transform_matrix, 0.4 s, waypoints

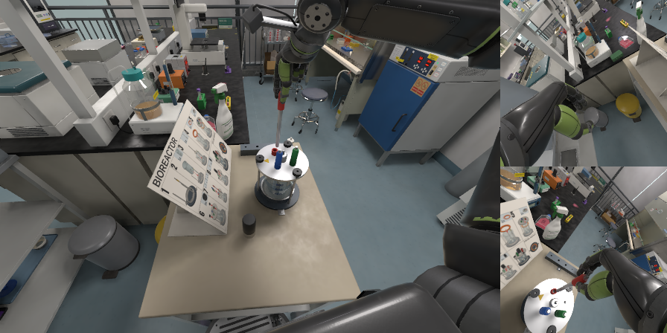R 518 -216 374, 3 -1 -100, 98 -18 3, 10, tips 15 35 124, 24 60 125, 6 62 125, -10 43 56, -22 42 51. L 424 387 425, 0 1 -100, -100 0 0, 32, tips 15 -23 124, 21 -71 125, 4 -70 125, -12 -71 121, -27 -72 109. Base. Head -15 46. Camera 101 -20 582, 67 -18 -72, -26 -97 0
right matrix: 0.184 0.983 0.030 0.518 0.983 -0.184 -0.007 -0.216 -0.002 0.030 -1.000 0.374; gripper: 0.010; thumb: 0.015 0.035 0.124; index: 0.024 0.060 0.125; middle: 0.006 0.062 0.125; ring: -0.010 0.043 0.056; little: -0.022 0.042 0.051
left matrix: -0.002 -1.000 0.001 0.424 -1.000 0.002 0.012 0.387 -0.012 -0.001 -1.000 0.425; gripper: 0.032; thumb: 0.015 -0.023 0.124; index: 0.021 -0.071 0.125; middle: 0.004 -0.070 0.125; ring: -0.012 -0.071 0.121; little: -0.027 -0.072 0.109
base: 0.000 0.000 0.000
head: -0.260 0.803

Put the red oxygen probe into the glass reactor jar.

right matrix: 0.184 0.983 0.030 0.518 0.983 -0.184 -0.008 -0.210 -0.002 0.031 -1.000 0.359; gripper: 0.000; thumb: 0.016 0.050 0.119; index: 0.022 0.053 0.123; middle: 0.006 0.054 0.122; little: -0.021 0.042 0.051
left matrix: -0.003 -1.000 0.000 0.424 -1.000 0.003 0.011 0.386 -0.011 0.000 -1.000 0.425; thumb: 0.016 -0.024 0.124; little: -0.027 -0.073 0.109
head: -0.257 0.803
